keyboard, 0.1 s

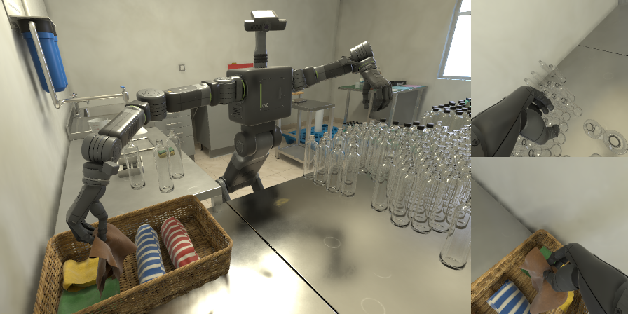R -352 409 501, 25 97 2, -72 20 -67, 0, tips 18 47 122, 26 56 126, 5 53 124, -13 49 122, -27 51 109. L 521 211 976, 0 100 0, -33 0 94, 30, tips 15 -24 125, 21 -69 125, 4 -69 125, -13 -70 122, -28 -72 110. Base. Camera 604, -2 38 93, 100 4 0

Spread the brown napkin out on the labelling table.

R> a3 f6 s1
